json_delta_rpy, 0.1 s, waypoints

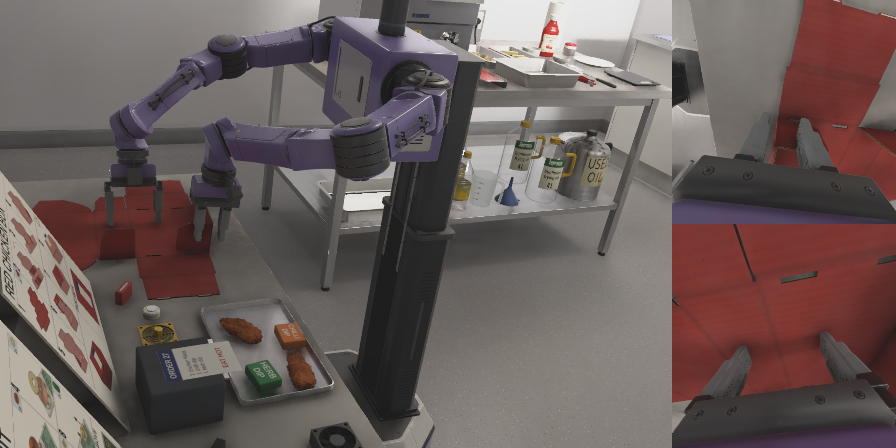R 602 6 859, 0 34 -94, -100 1 0, 92. L 467 164 897, 8 0 -100, 100 -2 8, 38. Base. Camera 755 1462 1603, -36 -82 -44, -93 34 13

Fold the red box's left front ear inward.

{"right": {"position": {"x": 0.8, "y": 2.1, "z": -11.8}, "rotation": {"roll": 0.3, "pitch": 0.1, "yaw": 0.0}, "grip": 1.00}, "left": {"position": {"x": 4.0, "y": -52.6, "z": -2.7}, "rotation": {"roll": 0.0, "pitch": -0.2, "yaw": 0.3}}}
